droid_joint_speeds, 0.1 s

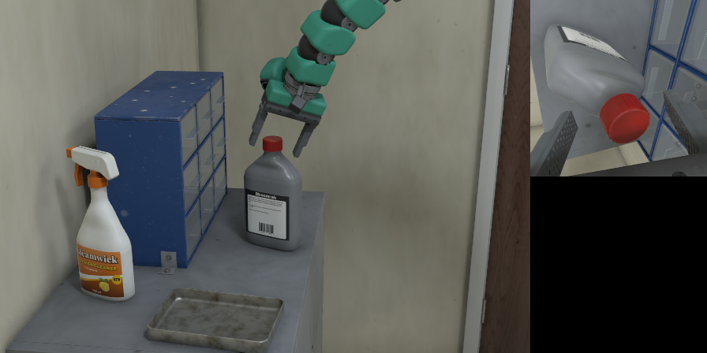R joints -19 11 10 22 -40 15 104, 675 41 1116, 38 -14 -91, 89 31 33, 81. Torso joints 421. Camera 488 1411 1547, 14 -93 -34, -99 -15 -1

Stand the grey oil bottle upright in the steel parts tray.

[0.33, -0.06, -0.49, 0.23, -0.68, -0.35, -0.11, 0.21, -0.003]
